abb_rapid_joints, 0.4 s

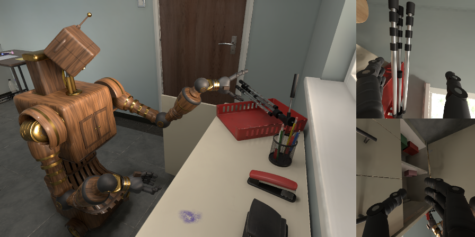R joints 11 7 121 53 -86 -127, 558 -90 169, 48 73 -48, -84 55 0, 39, tips 0 -29 145, 23 27 146, 0 27 147, -23 27 147. L joints 61 9 81 146 66 24, 810 449 506, 78 62 -10, 7 7 100, 126, tips 0 76 145, 23 -74 147, 0 -74 146, -23 -76 146. Torso joints 341. Camera 975 -704 911, -38 79 -48, 90 43 -1
T_ROB_R: MoveAbsJ [11.5,6.5,120.6,52.7,-85.6,-126.5], vmax, fine, tool0;
T_ROB_R: g_MoveTo 38.7;
T_ROB_R: Set_thumb [0.0,-29.3,144.8];
T_ROB_R: Set_index [23.0,27.2,146.5];
T_ROB_R: Set_middle [0.0,27.2,146.6];
T_ROB_R: Set_ring [-23.0,26.7,146.6];
T_ROB_L: MoveAbsJ [61.4,8.7,81.0,146.3,65.8,23.9], vmax, fine, tool0;
T_ROB_L: g_MoveTo 126.1;
T_ROB_L: Set_thumb [0.0,75.8,145.0];
T_ROB_L: Set_index [23.0,-73.9,146.8];
T_ROB_L: Set_middle [0.0,-74.3,146.1];
T_ROB_L: Set_ring [-23.0,-75.5,146.3];
Set_torso [341.2];

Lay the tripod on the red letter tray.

T_ROB_R: MoveAbsJ [11.5,6.5,120.6,52.6,-85.6,-126.5], vmax, fine, tool0;
T_ROB_R: g_MoveTo 38.2;
T_ROB_R: Set_thumb [0.0,-29.8,145.0];
T_ROB_R: Set_index [23.0,27.6,146.4];
T_ROB_R: Set_middle [0.0,27.5,146.6];
T_ROB_R: Set_ring [-23.0,26.9,146.5];
T_ROB_L: MoveAbsJ [66.6,7.0,82.2,145.9,70.9,19.8], vmax, fine, tool0;
T_ROB_L: Set_thumb [0.0,75.7,145.0];
T_ROB_L: Set_index [23.0,-73.9,147.5];
T_ROB_L: Set_ring [-23.0,-74.2,146.9];
